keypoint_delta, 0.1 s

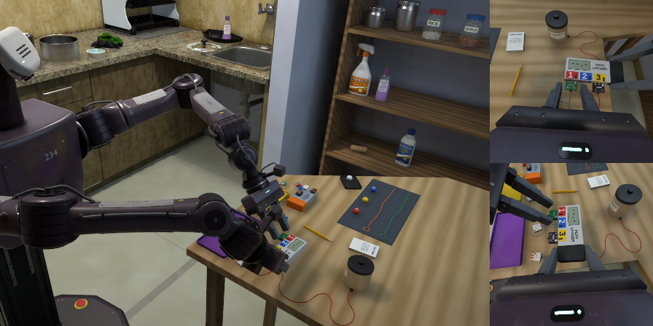R 111 671 714, 42 74 52, 78 -1 -62, 51. L 133 663 819, 51 76 -41, -62 -1 -78, 36. Camera 754, 3 50 87, 100 -6 0

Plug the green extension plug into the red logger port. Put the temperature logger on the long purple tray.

R500499500507500494492500506 L491482512501500500501500500
